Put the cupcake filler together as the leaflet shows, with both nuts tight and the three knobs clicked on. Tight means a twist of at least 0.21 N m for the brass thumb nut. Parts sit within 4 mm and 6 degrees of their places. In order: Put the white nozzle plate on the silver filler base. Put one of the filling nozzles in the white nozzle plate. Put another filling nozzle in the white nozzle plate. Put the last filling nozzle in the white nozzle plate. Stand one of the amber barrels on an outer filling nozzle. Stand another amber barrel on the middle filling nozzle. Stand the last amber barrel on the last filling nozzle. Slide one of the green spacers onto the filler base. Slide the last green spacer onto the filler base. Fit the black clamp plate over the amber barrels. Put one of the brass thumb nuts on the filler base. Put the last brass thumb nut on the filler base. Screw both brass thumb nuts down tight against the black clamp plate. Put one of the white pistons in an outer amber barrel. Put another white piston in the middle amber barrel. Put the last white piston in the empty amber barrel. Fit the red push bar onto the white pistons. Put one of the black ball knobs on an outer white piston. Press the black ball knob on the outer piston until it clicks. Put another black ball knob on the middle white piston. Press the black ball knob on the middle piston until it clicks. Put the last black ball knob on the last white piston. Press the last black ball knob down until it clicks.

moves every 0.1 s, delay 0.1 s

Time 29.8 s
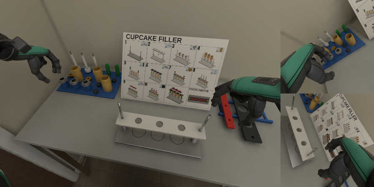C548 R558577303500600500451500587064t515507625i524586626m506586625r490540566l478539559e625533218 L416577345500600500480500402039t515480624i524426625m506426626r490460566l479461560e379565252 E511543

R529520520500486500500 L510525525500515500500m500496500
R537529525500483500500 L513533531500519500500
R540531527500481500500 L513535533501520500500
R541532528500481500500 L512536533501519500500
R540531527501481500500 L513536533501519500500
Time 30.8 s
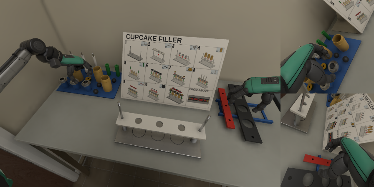C549 R594604327499600499410500544064t515507625i524586626m506586625r490540566l478539559e622543237 L427606373500600499430499429052t515487624i524420625m506420625r490460566l479461560e392569277 E511543

R534525522501485499500e476512547
R525520516501489499500
R514515509500493499500
R507508504
hold
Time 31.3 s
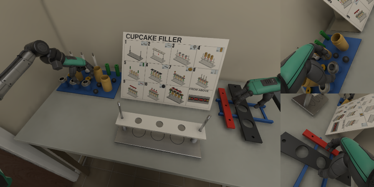C549 R609616337499600500402499522064t515507625i524586626m506586625r490540566l478539559e611549258 L427608374500600500428500431052t515487624i524420625m506420625r490460566l479461560e393570278 E511543

hold
hold
hold
hold
hold
R501500500
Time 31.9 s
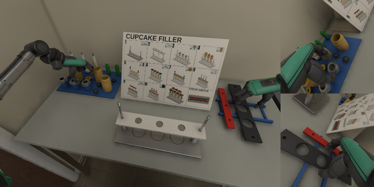C549 R610617337500600500402500521064t515507625i524586626m506586625r490540566l478539559e610549259 L427608374500600500428500431052t515487624i524420625m506420625r490460566l479461560e393570278 E511543

hold
hold
L499506499
L498512499
L498514499
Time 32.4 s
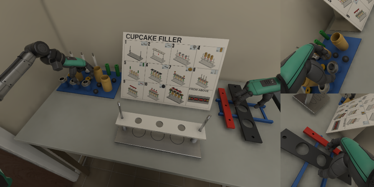C549 R610617337500600500402500521064t515507625i524586626m506586625r490540566l478539559e610550260 L427610374500600500428500431052t515487624i524420625m506420625r490460566l479461560e393570278 E511543

L499512499
L500508500
L500504500
L500501500
hold
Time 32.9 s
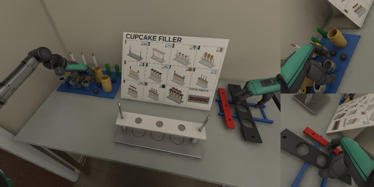C549 R610617337500600500402500521064t515507625i524586626m506586625r490540566l478539559e610550260 L427615373500600500428500431052t515487624i524420625m506420625r490460566l479461560e394572277 E511543

hold
Lt500494500i500505500m500505500
hold
Li500505500m500505500
Lt500496500i500505500m500505500
hold
Lt500499500i500501500m500501500
Lt500492499i499502500m500502499r500499499l500499499
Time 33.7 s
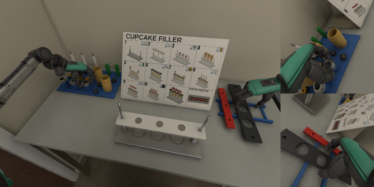C549 R610617337500600500402500521064t515507625i524586626m506586625r490540566l478539559e610550260 L427615374500600500428500431040t515482624i524427625m506427625r490460566l479461560e394572277 E511543

Lt501485497i499505499m500505498r500500497l500500497
L500497500t501483497i499507499m500507498l501500497
L500490500t501483497i499510498m500509498r500500497l501500497
L501477499r500500497l501499497
L503464497
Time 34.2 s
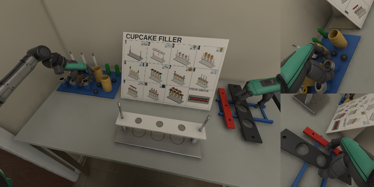C549 R610617337500600500402500521064t515507625i524586626m506586625r490540566l478539559e610550259 L427612373500600500428500431038t515479624i524427625m506427625r490460562l479461556e394572277 E511543

L513463491500501500500r500500497l500500498
L529472481500504500500l500500498
L541483473500505499500r500499497l500500498
L545490469500506499500
L546492469499506499500
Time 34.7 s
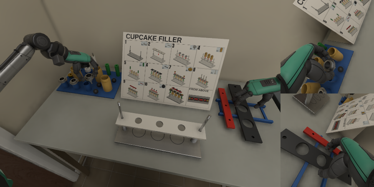C549 R610617337500600500402500521064t515507625i524586626m506586625r490540566l478539559e610550260 L440598365500600501424500435038t515480624i524427625m506427625r490460558l479460553e391569276 E511543

L547493469499506500500r500499499l500499499
L547494469500506500500
L546494469500506499500
L546493468499506499500r499499499l500499499
L546492469499506499500
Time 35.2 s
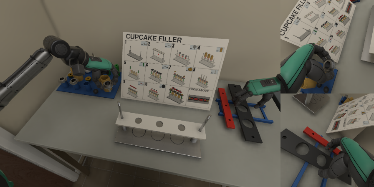C549 R610617337500600500402500521064t515507625i524586626m506586625r490540566l478539559e610550260 L464595349500600500418500443038t515480624i524427625m506427625r490459557l478459551e392571275 E511543

L547493469500505499500
L546493469500505500500
L546493469500506500500
L546493469500506499500
L546493469500506499500
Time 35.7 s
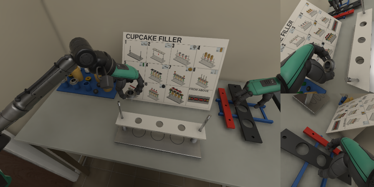C549 R610617337500600500402500521064t515507625i524586626m506586625r490540566l478539559e610550260 L489592332500600500412500452038t515480624i524427625m506427625r490458556l478458551e401577280 E511543

L546493469500506499500
L546493469500506500500
L545493469500506500500
L545493469500506500500
L544493470500505499500
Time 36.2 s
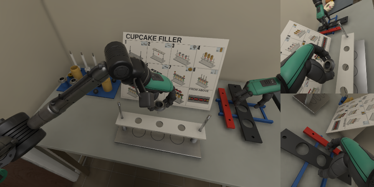C549 R610617337500600500402500521064t515507625i524586626m506586625r490540566l478539559e610550260 L513589316500600500408500461038t515480624i524427625m506427625r490458556l478458551e418581288 E511543

L539497474500505499500
L530503479500504500500
L520508486499503500500
L509512493
L503511497
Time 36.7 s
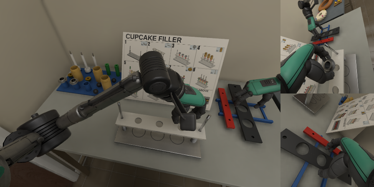C549 R610617337500600500402500521064t515507625i524586626m506586625r490540566l478539559e610550260 L530590306499600500405499468037t515480624i524427625m506427625r490458556l478458551e434583292 E511543

L500506500t502483497r500499500
hold
hold
hold
L500511502501500501500
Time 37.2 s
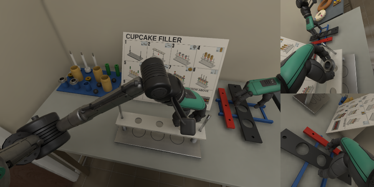C549 R610617337500600500402500521064t515507625i524586626m506586625r490540566l478539559e610550260 L530593305500600500405500468037t515480624i524427625m506427625r490457556l478458551e433585291 E511543

L501522504
L500523503501500501500
L500516501
L500510500
L500506500
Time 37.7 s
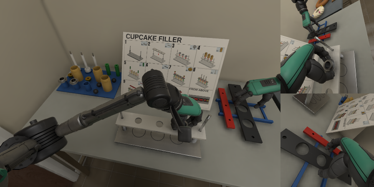C549 R610617337500600500402500521064t515507625i524586626m506586625r490540566l478539559e610550259 L530602307498600501405499468037t515480624i524427625m506427625r490457556l478458551e432586288 E511543

L500503500
hold
hold
Lt501491498i500504499m500504499
Lt500501500i500501500m500501500
Li500499500m500499500
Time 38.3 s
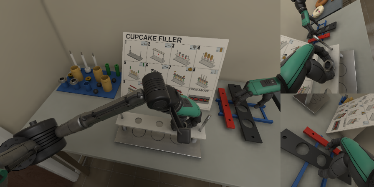C549 R610617337500600500402500521064t515507625i524586626m506586625r490540566l478539559e610550260 L530603307498600501405499468038t515480624i524427625m506427625r490457556l478458551e431587288 E511543

Lt500502500i500498500m500498500
Lt500502500i500497500m500498500
Lt500503500i500497500m500497500
Lt500507500i500495500m500495500r500501502l500501503
Lt500507500r500502506
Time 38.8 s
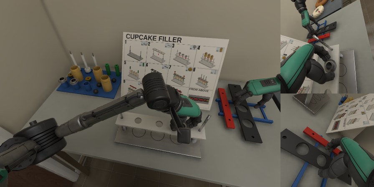C549 R610617337500600500402500521064t515507625i524586626m506586625r490540566l478539559e610550260 L530603307498600501405499468043t515482624i524424625m506424625r490457556l478458551e431587288 E511543

Lt500506500m500497500r500501505l501502506
Lt500504500
L500497500r500500502l500500503
L499490500t501501500m500499500r500500502l500500502
L493482504500499500500t500498500r500500502
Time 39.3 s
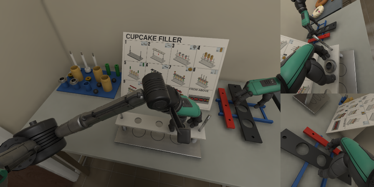C549 R610617337500600500402500521064t515507625i524586626m506586625r490540566l478539559e610550260 L530603307498600501405499468055t515490624i524420625m506420625r490459562l478461557e431587288 E511543

L483477510500498500500t500497500r500500502
L471481517500497500500r500500502l501500501
L461493523500495500500
L455502527500494500500r500501501
L452506529500493500500r500501501l500500501
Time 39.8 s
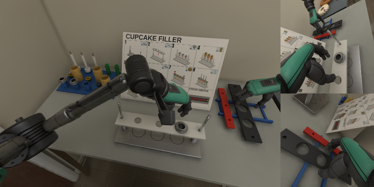C549 R610617337500600500402500521064t515507625i524586626m506586625r490540566l478539559e610550260 L519594313499600501407499464053t515487624i524420625m506419625r490459565l479461559e423583289 E511543

L452506529500494500500
L452506529500494500500
L452506529499494500500
L451507529499494501500
L451507529500493501500
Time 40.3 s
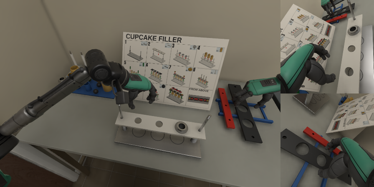C549 R610617337500600500402500521064t515507625i524586626m506586625r490540566l478539559e610550260 L494597328499600500412500453053t515487624i524420625m506419625r490460566l479461560e403578281 E511543

L452506528500493500500
L452506528500494500500
L451506529500494500500
L451507529500494500500
L452507529500494501500
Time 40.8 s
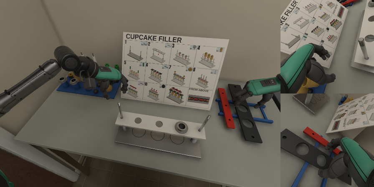C549 R610617337500600500402500521064t515507625i524586626m506586625r490540566l478539559e610550260 L468600343500600500418500443053t515487624i524420625m506419625r490460566l479461560e390570273 E511543

L452506529500494501500
L451506529500493500500
L451506529501493500500
L451506528500494501500
L452506529500494501500
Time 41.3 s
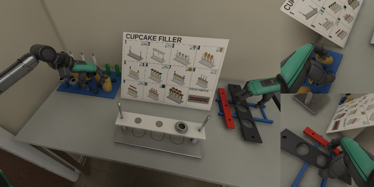C549 R610617337500600500402500521064t515507625i524586626m506586625r490540566l478539559e610550260 L442603359500600500425500434053t515487624i524420625m506419625r490460566l479461560e385565270 E511543

L452506529500494500500
L454505528501494500500
L456504526501494501500
L465505521500495501500
L478507513500497501500
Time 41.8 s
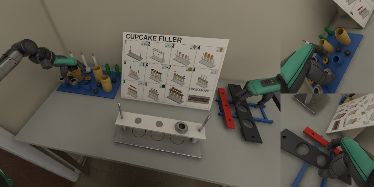C549 R610617337500600500402500521064t515507625i524586626m506586625r490540566l478539559e610550259 L417606373501600500432500427053t515487624i524420625m506419625r490460566l479461560e388565275 E511543

L490506507
L496503502
L499500500
hold
hold
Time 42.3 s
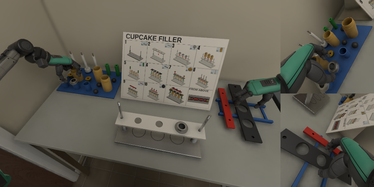C549 R610617337500600500402500521064t515507625i524586626m506586625r490540566l478539559e610550260 L411608377500600500434500425053t515487624i524420625m506419625r490460566l479461560e390566278 E511543

L500506499
L500511498
L501513498
L501511499
L500509500
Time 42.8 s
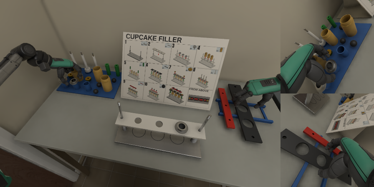C549 R610617337500600500402500521064t515507625i524586626m506586625r490540566l478539559e610550260 L411613377500600500434500425053t515487624i524420625m506419625r490460566l479461560e391567277 E511543

L500505500
hold
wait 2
Lt500494500i500505500m500506500
Lt500490500m500510500
Lt500495500i500505500m500505500
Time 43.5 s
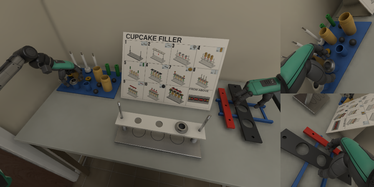C549 R610617337500600500402500521064t515507625i524586626m506586625r490540566l478539559e610550260 L411615377500600500434500425050t515486624i524421625m506421625r490460566l479461560e391568277 E511543

Lt500496500i500505500m500505500
Lt500501500i500502500m500501500
Lt500494499i499502500m500504499r500500499l500500499
Lt501486497i499504499m500506498r500500497l500500497
Lt501482496i499507498m500508497l501500497
L500496500r500500497
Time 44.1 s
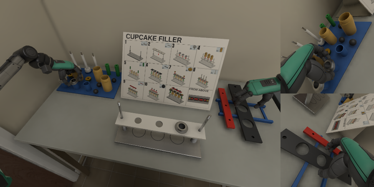C549 R610617337500600500402500521064t515507625i524586626m506586625r490540566l478539559e610550260 L411615377500600500434500425039t515480624i524427625m506427625r490460565l478461559e391568277 E511543

L500490500t501483497i499508499m500510498r500500497l501499498
L501478499m500510498l501500498
L503465498r500500497l500500498
L510462493500502500500m500510497l500500498
L520472486500505500500r500499497l500500498
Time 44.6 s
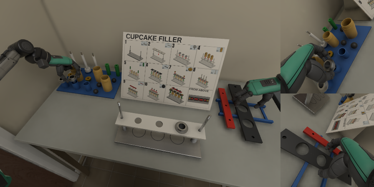C549 R610617337500600500402500521064t515507625i524586626m506586625r490540566l478539559e610550259 L412606376500600500434500425037t515479624i524427625m506427626r490460561l479460555e389565277 E511543

L531485479500509499500
L539491474500512499500t501483496r500499498l500499498
L544493471499512500500
L547494469499513500500
L548494468500513499500r500499499l500499499
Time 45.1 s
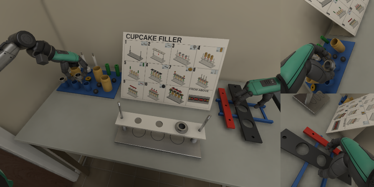C549 R610617337500600500402500521064t515507625i524586626m506586625r490540566l478539559e610550260 L428597365499600500423500436037t515479624i524427625m506427626r490459557l478459552e386563273 E511543

L547494469500513499500
L547494469500513499500
L547494469499513499500r499499499
L547493469499513499500
L547493470500513499500
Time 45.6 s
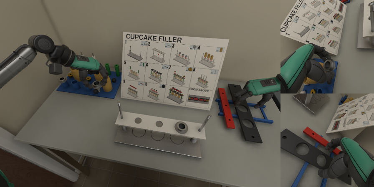C549 R610617337500600500402500521064t515507625i524586626m506586625r490540566l478539559e610550260 L453595349499600500410500456037t515479624i524427625m506427626r490458556l478458551e387566272 E511543

L546494469500513499500
L546493469500513499500
L547493469500513500500
L547494469500513500500
L547494469500513499500
